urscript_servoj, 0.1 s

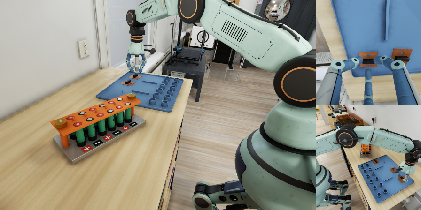R joints 28 54 44 5 73 -89, 578 -315 42, 0 0 -100, 50 87 0, 31, tips 0 -23 147, 20 11 146, -20 12 146. Torso joints 201. Base. Camera 168 508 353, 28 -83 -49, -93 -35 6
servoj([0.4870, 0.9403, 0.7757, 0.0865, 1.2692, -1.5516])
rq_move(200)
set_thumb([0.000, -0.023, 0.147])
set_index([0.020, 0.011, 0.146])
set_middle([-0.020, 0.012, 0.146])
set_torso([0.201])
set_base([0.000, 0.000, 0.0000])

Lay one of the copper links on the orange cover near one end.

servoj([0.4850, 0.9534, 0.7804, 0.0868, 1.2507, -1.5510])
rq_move(199)
set_thumb([0.000, -0.024, 0.146])
set_index([0.020, 0.012, 0.147])
set_middle([-0.021, 0.012, 0.147])
